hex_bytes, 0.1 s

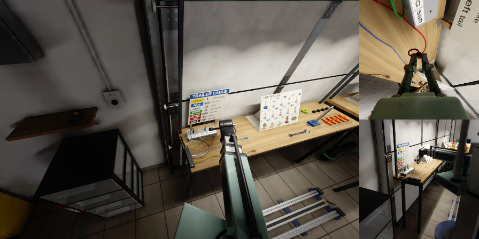R 339 689 582, 32 79 53, -11 -52 84, 11. Base. Camera 807, 0 71 71, 100 0 0

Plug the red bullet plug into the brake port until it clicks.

8718537AE7E88698C2FF6800800800
